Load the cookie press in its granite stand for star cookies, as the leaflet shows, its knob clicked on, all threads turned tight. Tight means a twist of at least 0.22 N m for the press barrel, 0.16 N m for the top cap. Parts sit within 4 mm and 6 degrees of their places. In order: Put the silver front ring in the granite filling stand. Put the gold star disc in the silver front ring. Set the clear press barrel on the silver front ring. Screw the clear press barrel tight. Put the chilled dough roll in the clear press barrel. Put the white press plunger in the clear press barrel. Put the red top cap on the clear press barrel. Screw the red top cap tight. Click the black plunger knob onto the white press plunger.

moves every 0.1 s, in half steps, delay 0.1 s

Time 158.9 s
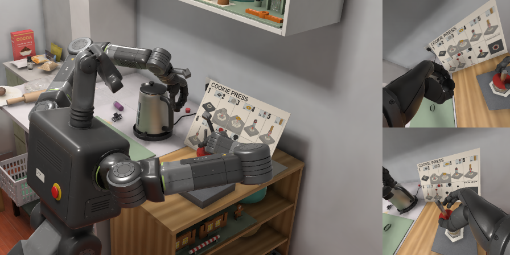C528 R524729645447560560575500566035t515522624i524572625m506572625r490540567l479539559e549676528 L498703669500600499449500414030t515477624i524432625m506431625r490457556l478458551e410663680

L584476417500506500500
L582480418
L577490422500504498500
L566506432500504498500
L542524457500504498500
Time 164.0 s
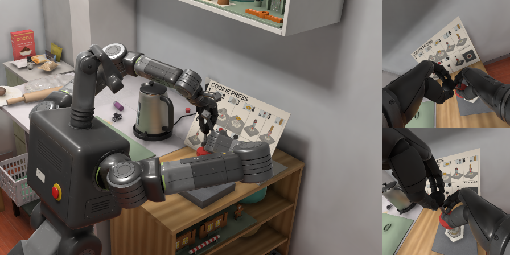C528 R523729645448561560575501566004t512536623i521555625m505555625r491540558l479540553e549675529 L523712646501600501444501417029t515477624i525434625m505432625r490457556l478458551e440662666

hold
Rt512540478r500501499l500501499
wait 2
Rt510540478r500502499 L494518501
R498490498 L494520501
R498492498 L494522501t505456480i495522492
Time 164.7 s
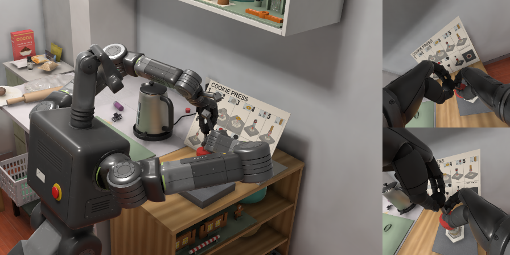C528 R523728646448561560575500566004t511536623i520555625m505555625r490542556l478542551e549675529 L523712646501600500444501417029t515477624i526434625m505432625r490457556l478458551e440662666

R498492498 L494524501
R498492498
hold
hold
hold
R498494498 L494510501
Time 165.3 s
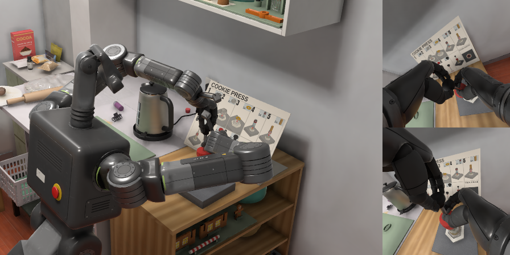C528 R523729646448561560575500566004t510536623i520555625m505555625r490543556l478542551e549675529 L523713646501600500444501417029t515477624i524433625m505432625r490457556l478458551e440663666

R498498498 L494502501
R500502498 L496494499
R500508498 L496488499
R501512496e499500504 L496484499e499488496
R499514496e499500506 L498482500
